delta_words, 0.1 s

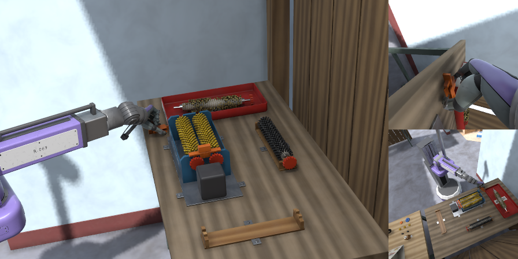R -216 1028 1803, 67 71 23, -33 0 95, 31, tips 15 13 122, 15 82 123, 6 36 86, -9 31 79, -18 32 70. Base. Camera 1042, -4 50 86, 100 8 0

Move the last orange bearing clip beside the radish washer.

R right 0 close 6t500505500i500498500m500501500r500500499l501500500 B500500500
